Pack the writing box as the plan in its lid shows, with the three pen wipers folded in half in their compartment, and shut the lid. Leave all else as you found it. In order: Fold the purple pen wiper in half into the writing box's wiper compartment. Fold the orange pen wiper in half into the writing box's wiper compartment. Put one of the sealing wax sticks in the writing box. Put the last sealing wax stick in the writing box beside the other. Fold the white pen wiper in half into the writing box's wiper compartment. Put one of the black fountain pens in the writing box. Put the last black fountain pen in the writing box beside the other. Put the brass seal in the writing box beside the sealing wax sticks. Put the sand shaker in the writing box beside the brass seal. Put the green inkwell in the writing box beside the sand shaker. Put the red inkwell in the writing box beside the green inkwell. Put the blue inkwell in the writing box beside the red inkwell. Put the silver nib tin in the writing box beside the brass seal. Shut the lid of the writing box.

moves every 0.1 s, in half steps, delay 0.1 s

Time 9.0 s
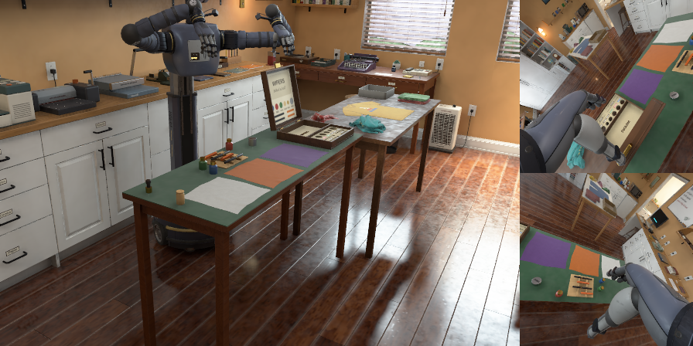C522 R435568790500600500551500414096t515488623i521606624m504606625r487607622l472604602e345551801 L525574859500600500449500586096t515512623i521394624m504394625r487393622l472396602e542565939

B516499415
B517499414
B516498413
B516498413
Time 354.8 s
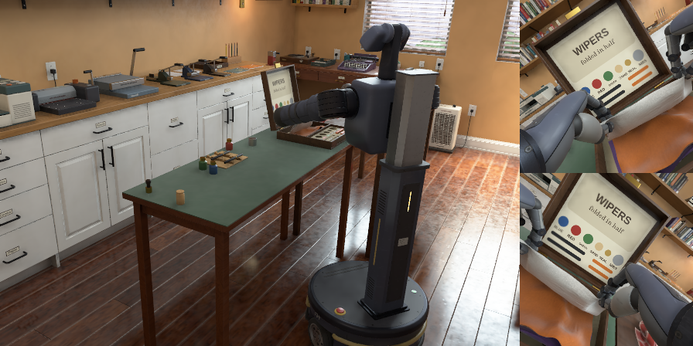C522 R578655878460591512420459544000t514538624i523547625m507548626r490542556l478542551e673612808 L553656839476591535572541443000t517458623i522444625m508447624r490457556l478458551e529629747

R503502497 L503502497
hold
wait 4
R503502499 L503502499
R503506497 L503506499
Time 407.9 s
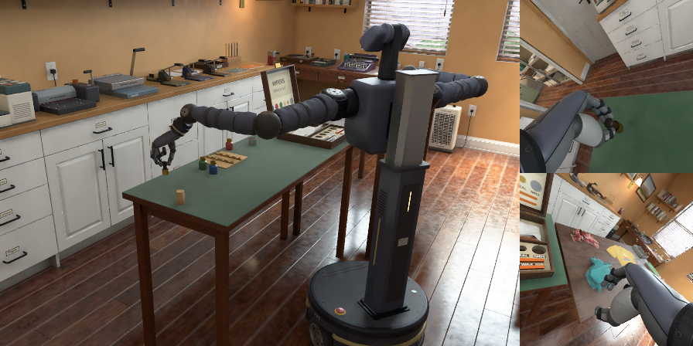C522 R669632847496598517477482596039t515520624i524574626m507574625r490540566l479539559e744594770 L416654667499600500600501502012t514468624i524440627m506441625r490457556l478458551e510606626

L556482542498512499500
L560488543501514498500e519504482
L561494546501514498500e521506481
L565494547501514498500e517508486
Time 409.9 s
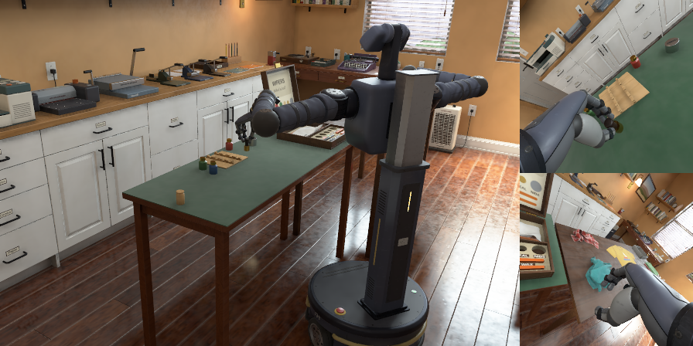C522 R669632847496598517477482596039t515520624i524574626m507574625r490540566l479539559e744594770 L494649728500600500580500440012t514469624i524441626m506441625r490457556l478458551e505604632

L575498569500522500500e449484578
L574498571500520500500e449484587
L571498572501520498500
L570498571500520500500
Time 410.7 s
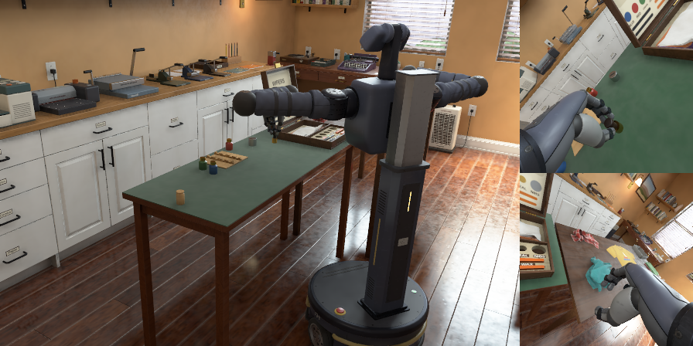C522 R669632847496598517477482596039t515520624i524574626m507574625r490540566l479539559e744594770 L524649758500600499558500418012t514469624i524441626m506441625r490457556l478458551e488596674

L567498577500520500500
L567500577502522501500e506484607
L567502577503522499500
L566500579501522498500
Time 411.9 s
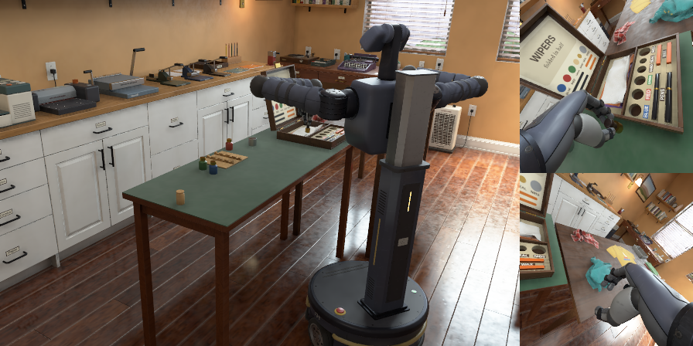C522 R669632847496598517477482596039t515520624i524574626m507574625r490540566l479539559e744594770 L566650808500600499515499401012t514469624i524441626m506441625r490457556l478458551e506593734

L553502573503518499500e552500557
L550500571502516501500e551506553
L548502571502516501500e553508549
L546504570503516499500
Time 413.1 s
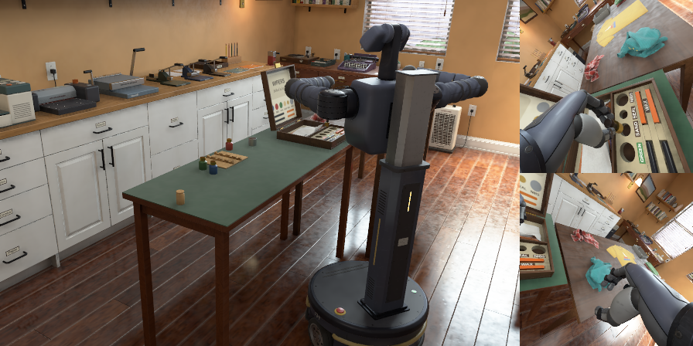C522 R669632847496598517477482596039t515520624i524574626m507574625r490540566l479539559e744594770 L594655851500600500483499402012t514469624i524441626m506441625r490457556l478458551e544601761

hold
hold
hold
hold
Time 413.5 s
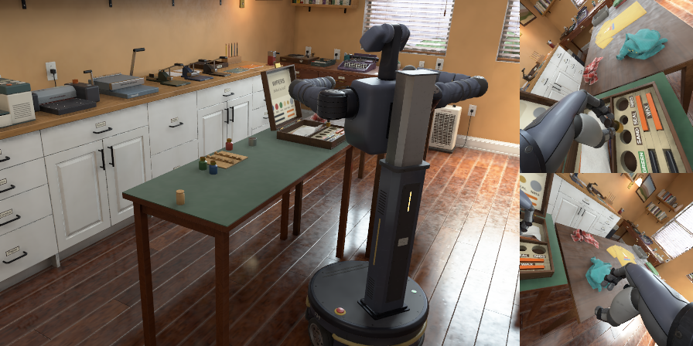C522 R669632847496598517477482596039t515520624i524574626m507574625r490540566l479539559e744594770 L594655852500600500482500402012t514469624i524441626m506441625r490457556l478458551e545602761

hold
L508508512500502500500
L514516523500504500500
L517522522
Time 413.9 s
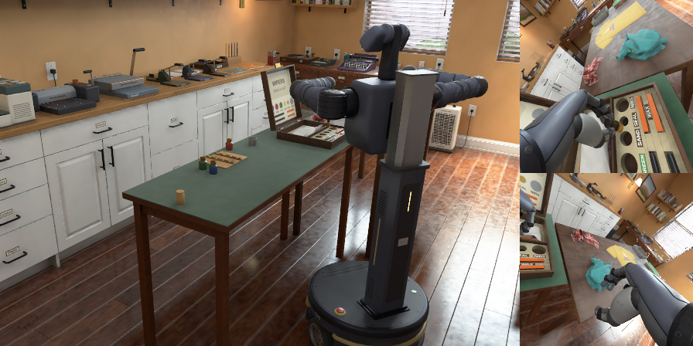C522 R669632847496598517477482596039t515520624i524574626m507574625r490540566l479539559e744595770 L596657854500600500481500402012t514469624i524441626m506441625r490457556l478458551e549603762

L510520517500502500500
L505516509
L502508505
hold
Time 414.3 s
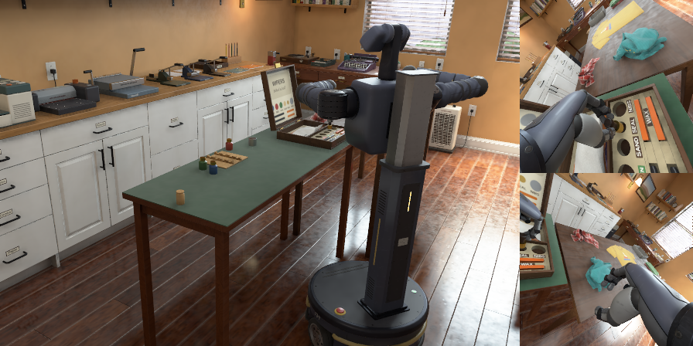C522 R669632847496598517477482596039t515520624i524574626m507574625r490540566l479539559e744594770 L598660857500600500480500402012t514469624i524441626m506441625r490457556l478458551e554606763

L500500500
hold
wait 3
L501498498
hold
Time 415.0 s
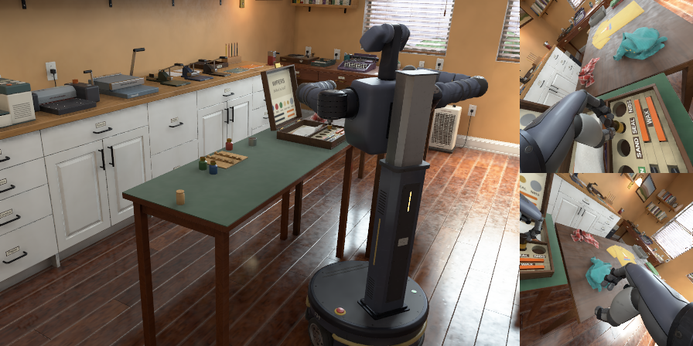C522 R669632847496598517477482596039t515520624i524574626m507574625r490540566l479539559e744594770 L598660857500600500480500402012t514469624i524441626m506441625r490457556l478458551e554606763

hold
L498498499
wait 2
L502502501
L502504501
L502508501
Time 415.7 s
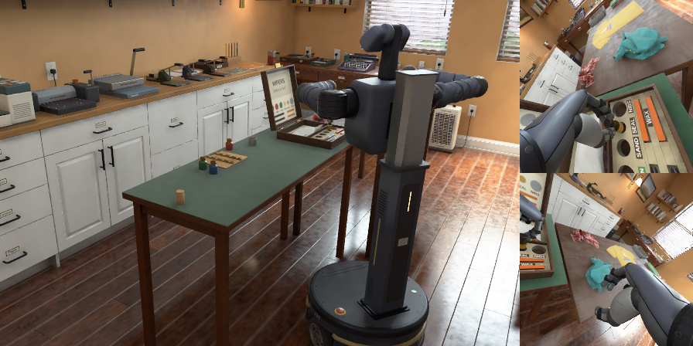C522 R669632847496598517477482596039t515520624i524574626m507574625r490540566l479539559e744594770 L598661857500600500480500402012t514469624i524441626m506441625r490457556l478458551e554606763

L500508500
L500508500
L500506500
L500506500
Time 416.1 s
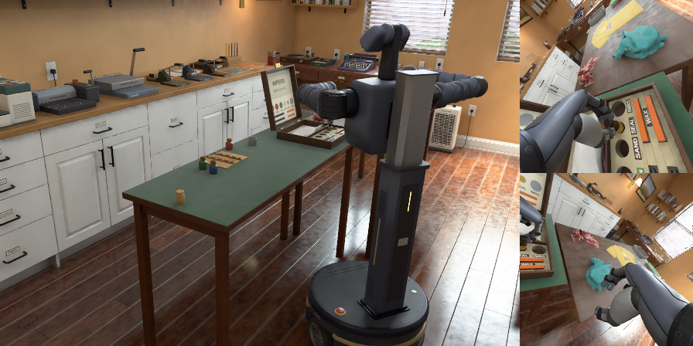C522 R669632847496598517477482596039t515520624i524574626m507574625r490540566l479539559e744594770 L598663857500600500480500402012t514469624i524441626m506441625r490457556l478458551e555607763

L500504500
L501502498
hold
hold
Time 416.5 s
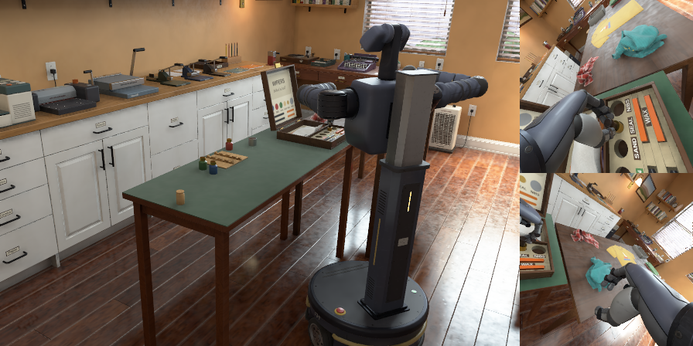C522 R669632847496598517477482596039t515520624i524574626m507574625r490540566l479539559e744594770 L598663857500600500480500402012t514469624i524441626m506441625r490457556l478458551e555607763

hold
L499504502
L499508502
L500512500
L501512498
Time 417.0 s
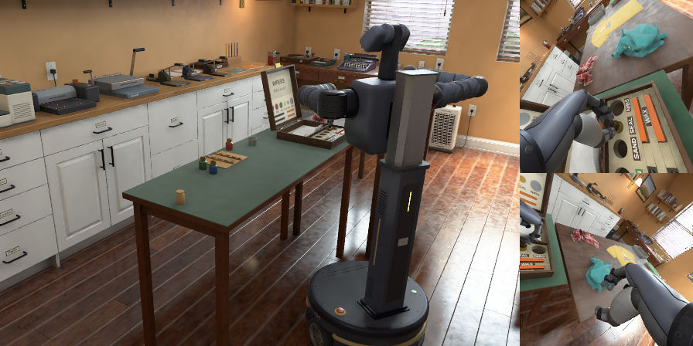C522 R669632847496598517477482596039t515520624i524574626m507574625r490540566l479539559e744594770 L598665857500600500480500402012t514469624i524441626m506441625r490457556l478458551e555608763

L501512498
L501510498
L500508500
L500506500
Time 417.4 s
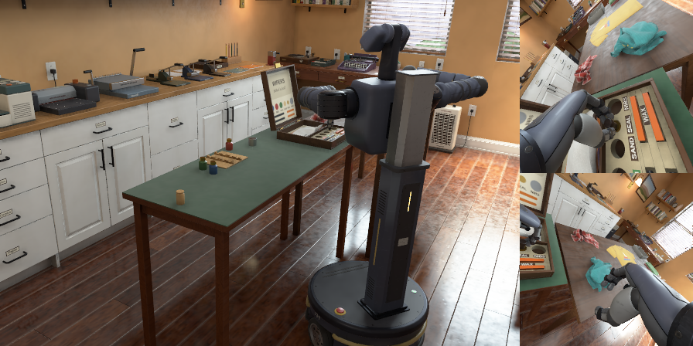C522 R669632847496598517477482596039t515520624i524574626m507574625r490540566l479539559e744594770 L598667857500600500480500402012t514469624i524441626m506441625r490457556l478458551e555610763

hold
hold
Lt502493498i499506498m500501499
Lt501500500i500500501m500501500
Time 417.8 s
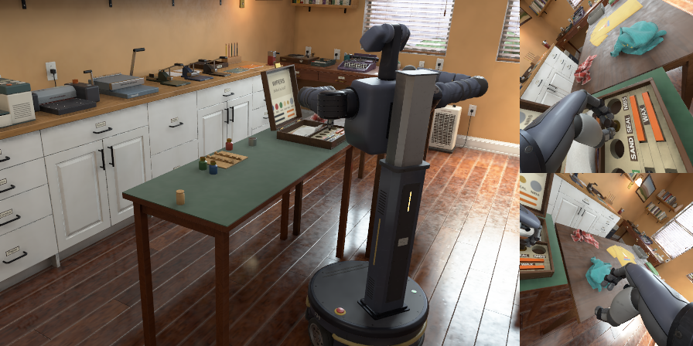C522 R669632847496598517477482596039t515520624i524574626m507574625r490540566l479539559e744594770 L598667857500600500480500402013t514469624i524441626m506441625r490457556l478458551e556610763

Lt500501500i500498500m500498500
Lt500502500i500497500m500497500
Lt500503500i500496499m500495500
Lt500507499i500491499m500492500r500501502l500501501
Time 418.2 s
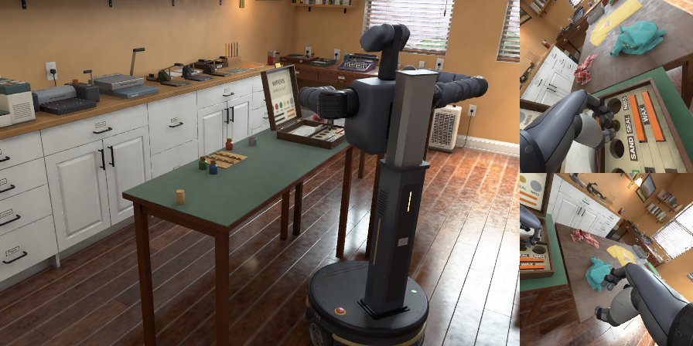C522 R669632847496598517477482596039t515520624i524574626m507574625r490540566l479539559e744595770 L598668857500600500480500402019t514472625i524438626m506438625r490457556l478458551e556610763

Lt501506500m500492501r500500504l501503503
Lt501503500i499495500m500495500r500501504l501502505
Lt501500500r500503504l500501503
Lr500502504l500500502
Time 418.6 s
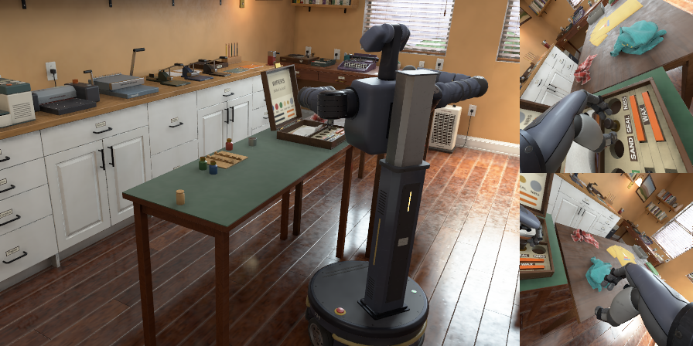C522 R669632847496598517477482596039t515520624i524574626m507574625r490540566l479539559e744594770 L598668857500600500480500402032t515477624i524430625m506431625r490459561l479461555e556610763

Lr500501505l500500502
Lr500499503
Lr500500502l501500502
Lr500500501
Ll500500502
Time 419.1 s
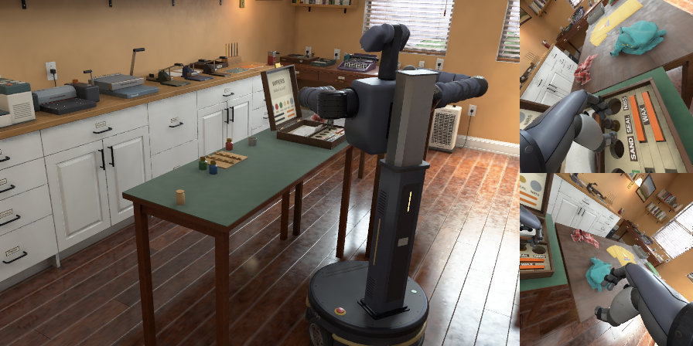C522 R669632847496598517477482596039t515520624i524574626m507574625r490540566l479539559e744594770 L598668857500600500480500402031t515477624i524430626m506430625r490460566l479461558e556610763

L500498500
L498494499l500500501
L498488499m500499500
L498480499
L501474498i500499500
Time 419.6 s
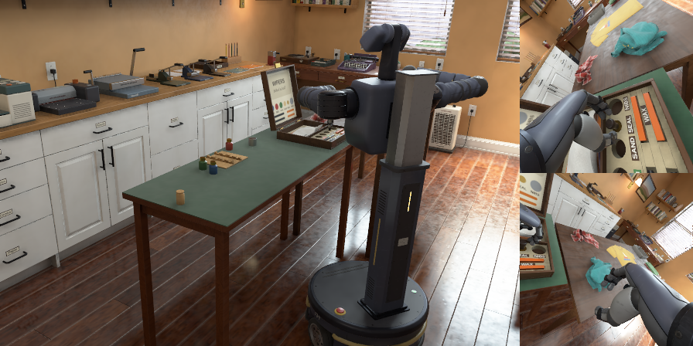C522 R669632847496598517477482596039t515520624i524574626m507574625r490540566l479539559e744594770 L598665857500600500480500402031t515477624i524430626m506430625r490460566l478461559e555609763

L501470498t500501500
L496468494i500499500m500499500
L488466486501496498500i500499500
L477466473501494498500t500502500i500498500m500498500e449472491
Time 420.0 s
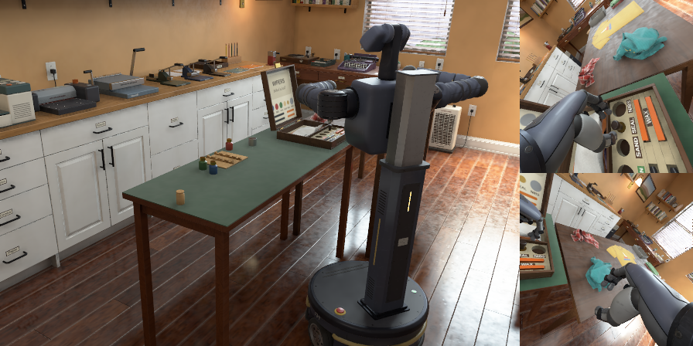C522 R670632847496598517477482596039t515520624i524574626m507574625r490540566l479539559e744594770 L597659856500600500481500402033t515477624i524429626m506429625r490460566l478461559e551605762

L467468460500490500500
L458474451498488499500t500502500i500498500m500498500
L456480446498486499500
L452488445498484499500t500502500
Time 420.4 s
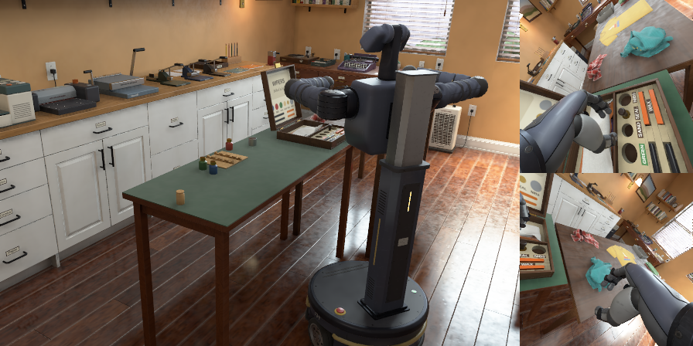C522 R669632847496598517477482596039t515520624i524574626m507574625r490540566l479539559e744595770 L589653846500600501490501401037t515479624i524427626m506427625r490460566l478461559e537600758

L450494444498484499500
L445496440498484499500i500499500m500499500e437484464
L441496435499482502500e434484456
L435496433499482502500m500499500e435486453
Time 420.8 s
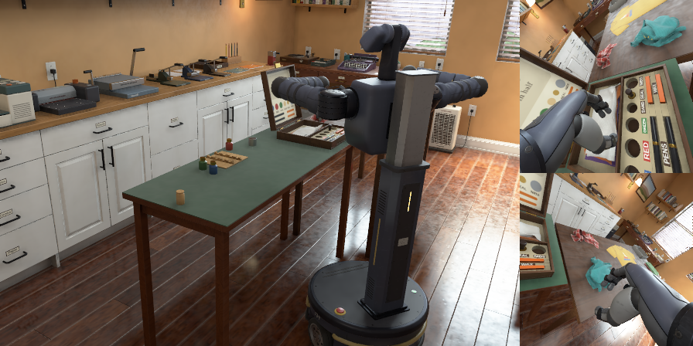C522 R669632847496598517477482596039t515520624i524574626m507574625r490540566l479539559e744594770 L577652833500600501502501400040t515481624i524426626m506426625r490460566l478461559e522597749

L432498430498480499500e434490446
L429498428498480499500t500501500i500499500m500499500
L426498425498478499500
L424498424497478501500
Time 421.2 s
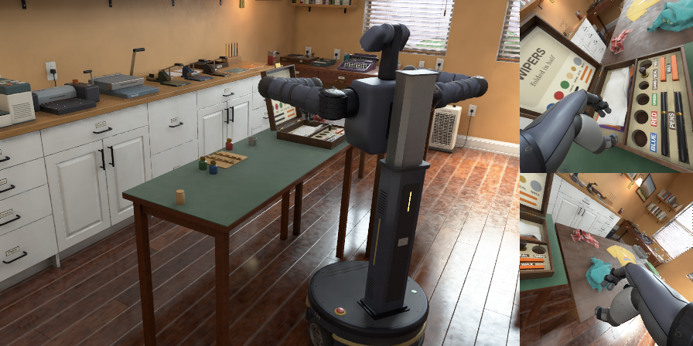C522 R669632847496598517477483596039t515520624i524574626m507574625r490540566l479539559e744594770 L563651818501600501517501402041t514481624i524425626m506425625r490460566l478461559e508596737

L423498421497478501500e443494425
L421498420500478500500t501501500m500499500e449490421
L421498420500476500500
L421500420497476501500
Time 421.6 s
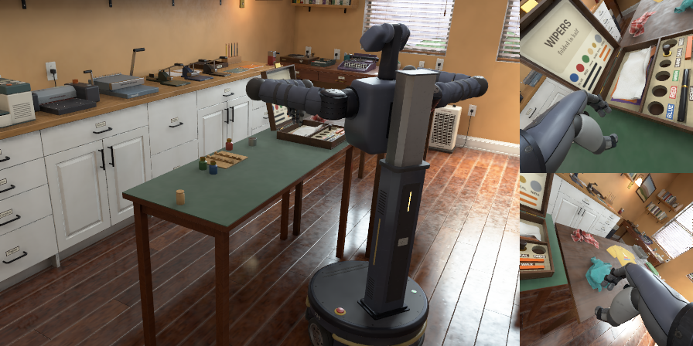C522 R669632847496598517477483596039t515520624i524574626m507574625r490540566l479539559e744595770 L546651801500600501534501406042t515482624i524425626m506424625r490460566l478461559e497595720

L423498421497478501500
L426500420498478499500i500499500
L427500421498478499500e472500403
L429500422497478501500e479500406
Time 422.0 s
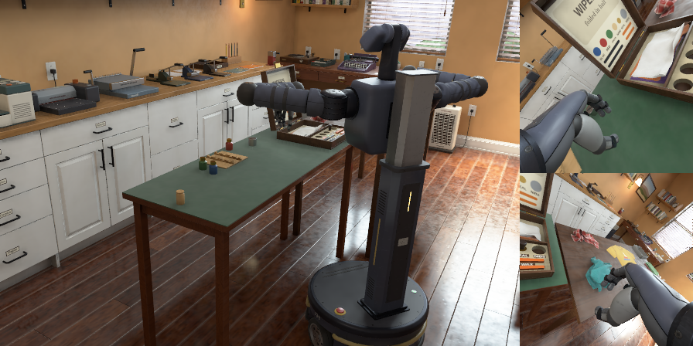C522 R669632847496598517477482596039t515520624i524574626m507574625r490540566l479539559e744595770 L530651784501600501549500413043t515482624i524424626m506424625r490460566l478461559e490596700

L432498425499478502500e486502407
L432500425500478500500e492506403
L432500425498478499500
L432502425498480499500
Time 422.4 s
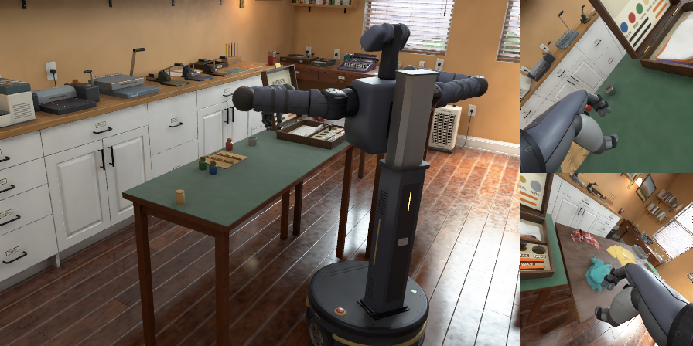C522 R669632847496598517477482596039t515520624i524574626m507574625r490540566l479539559e744594770 L515651768500600501562500422043t515482624i524424626m506424625r490460566l478461559e488597679

L431502427499480502500
L431500427499478502500
L432500425500478500500
L433500423500478500500
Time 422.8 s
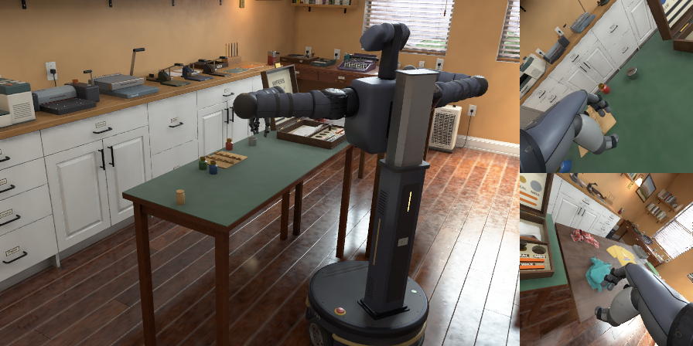C522 R669632847496598517477482596039t515520624i524574626m507574625r490540566l479539559e744594770 L501651752500600501574500433043t515482624i524424626m506424625r490460566l478461559e491599658

L433500423498480499500e535512415
L435500424498480499500e538514421
L437502423500478500500e541514426
L439500419499478502500e543514429
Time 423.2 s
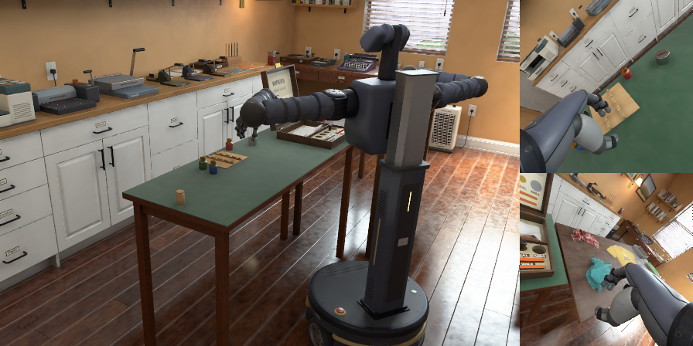C522 R669632847496598517477482596039t515520624i524574626m507574625r490540566l479539559e744594770 L487651736501600501583500445043t515482624i524424626m506424625r490460566l478461559e499601640

L442502418499478502500e545510430
L444502417500478500500e547506435
L446502414500478500500e549504441
Re500496500 L447500412500476500500e549508447
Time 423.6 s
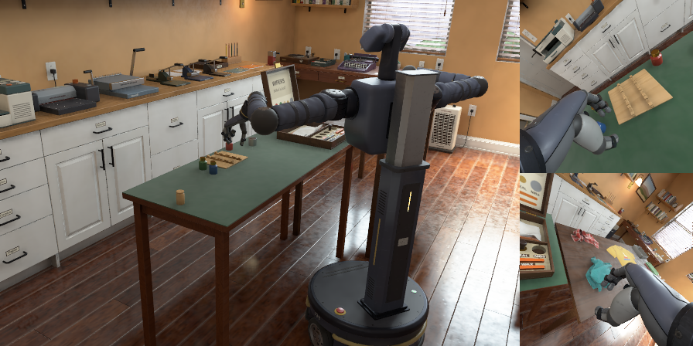C522 R669632847496598517477482596039t515520624i524574626m507574625r490540566l479539559e744595770 L475651718500600501591500459043t515482624i524424626m506424625r490460566l478461559e509603627

L447500410498476499500e550512450
L446500407500474500500
L448504404499474502500
L448502404499474502500
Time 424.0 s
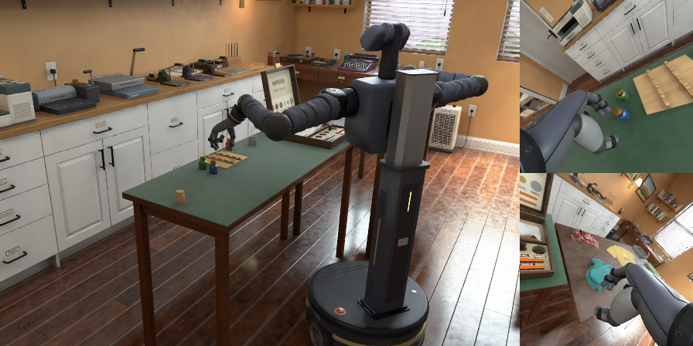C522 R669632847496598517477482596039t515520624i524574626m507574625r490540566l479539559e744594770 L463652698500600501597500477043t515482624i524424626m506424625r490460566l478461559e520605617

L450502403498474499500
L452504405500474500500e533508479
L451504407499476502500e529512482
L453504408499476502500
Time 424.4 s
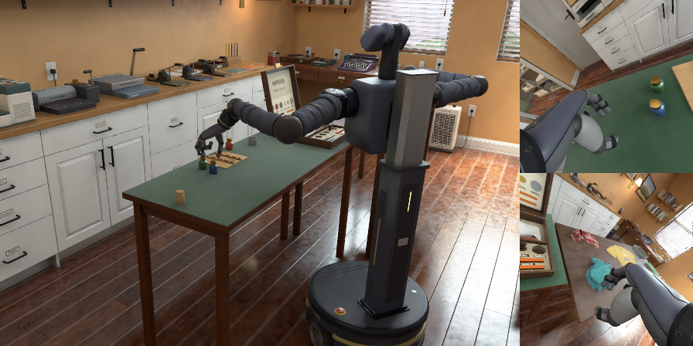C522 R669632847496598517477482596039t515520624i524574626m507574625r490540566l479539559e744594769 L453652677500600500600500495043t515482624i524424626m506424625r490460566l478461559e527606612

L455504411500478500500
L460504415500480500500
L464504421500480500500
L466506427497482501500
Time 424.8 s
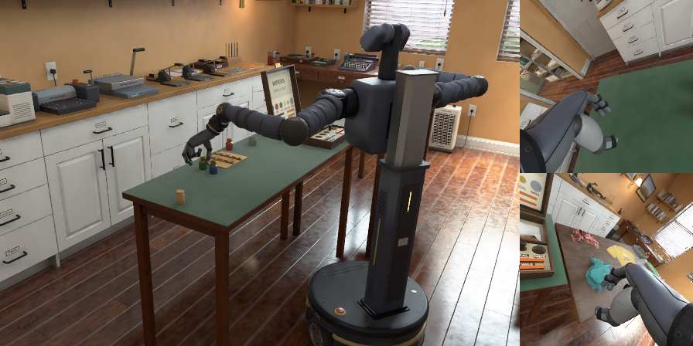C522 R669632847496598517477482596039t515520624i524574626m507574625r490540566l479539559e744594770 L444653659500600501599500511043t515482624i524424626m506424625r490460566l478461559e531605610

L468506432497486501500e505506498
L471508435500488500500
L477512438500488500500
L484512452499490502500
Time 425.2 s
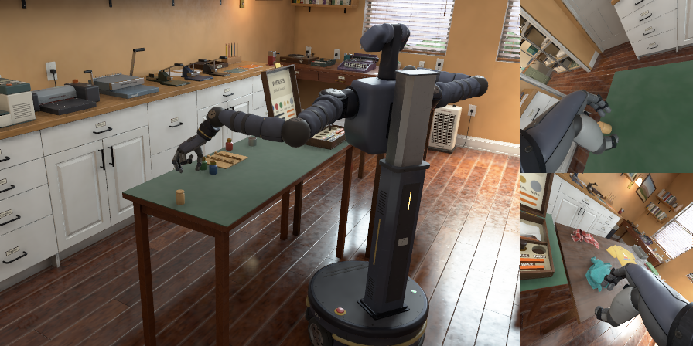C522 R669632847496598517477482596039t515520624i524574626m507574625r490540566l479539559e744594770 L438655645501600500598499520043t515482624i524424626m506424625r490460566l478461559e532606609

L492506477
hold
L499498502
hold
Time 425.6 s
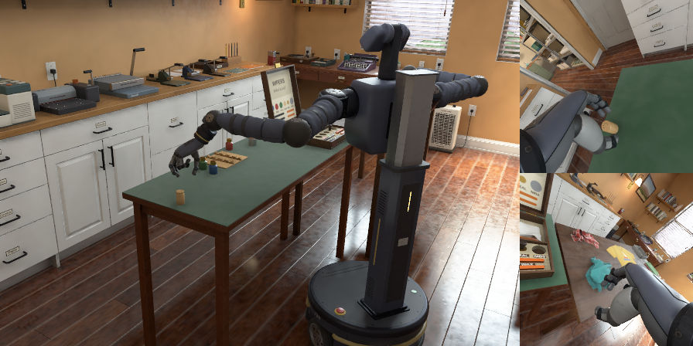C522 R669632847496598517477482596039t515520624i524574626m507574625r490540566l479539559e744594770 L437656642500600500597500522043t515482624i524424626m506424625r490460566l478461559e532606609

hold
hold
L499500502
hold
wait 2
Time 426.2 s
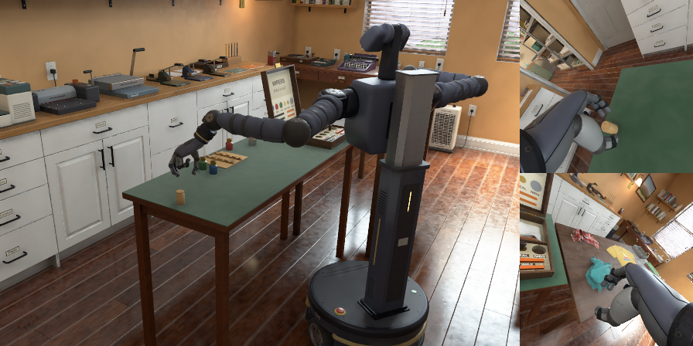C522 R669632847496598517477482596039t515520624i524574626m507574625r490540566l479539559e744594770 L437656643500600500597500522043t515482624i524424626m506424625r490460566l478461559e532606609

L492508477500496500500
L486514457500492500500
L486516452500492500500
L489516460500494500500
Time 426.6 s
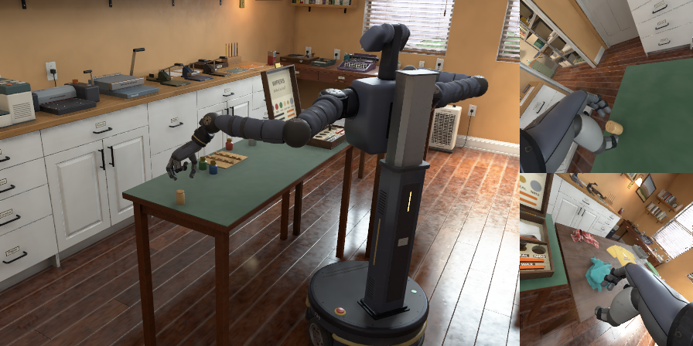C522 R669632847496598517477482596039t515520624i524574626m507574625r490540566l479539559e744594770 L434658636500600500596500526043t515482624i524424626m506424625r490460566l478461559e532606609

L492512473500496500500
L496506485
hold
hold
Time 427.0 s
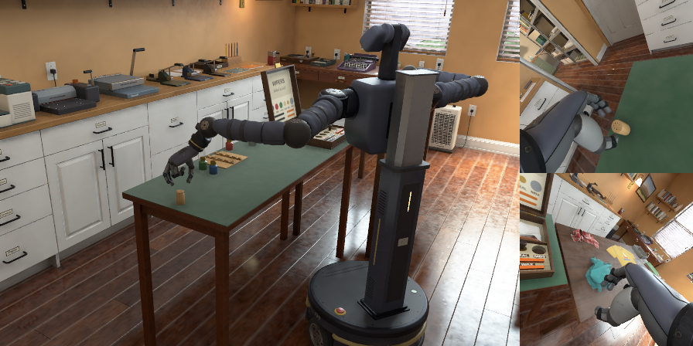C522 R669632847496598517477482596039t515520624i524574626m507574625r490540566l479539559e744594770 L433660632500600500596500528043t515482624i524424626m506424625r490460566l478461559e532607609

L500500500
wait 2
L500504500
L498510499
L497518497500498500500
L497526497
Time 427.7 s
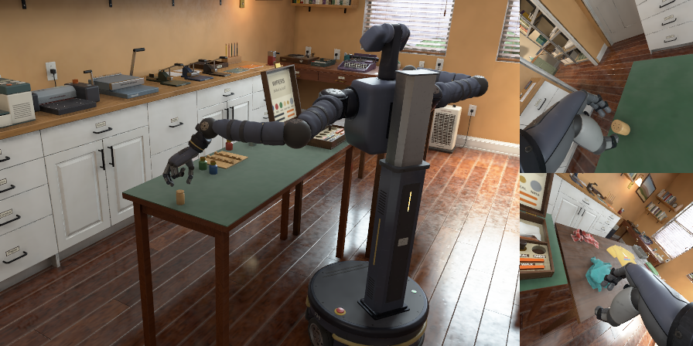C522 R669632847496598517477482596039t515520624i524574626m507574625r490540566l479539559e744594770 L433661632500600500596500528043t515482624i524424626m506424625r490460566l478461559e532607609

L498530499e498518504
L500530500
L500526500
L501520498
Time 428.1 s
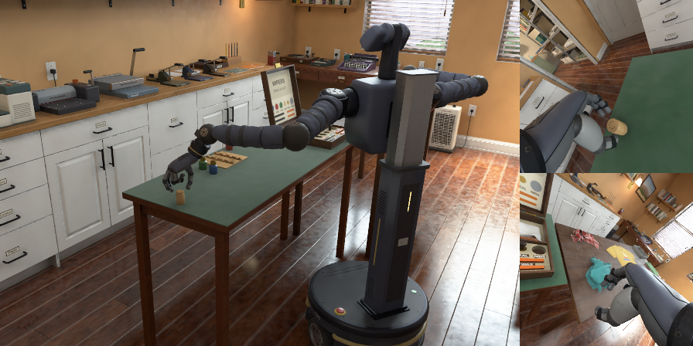C522 R669632847496598517477482596039t515520624i524574626m507574625r490540566l479539559e744594770 L433668631500600500596500529043t515482624i524424626m506424625r490460566l478461559e532610610

L500512500
L500508500
hold
hold
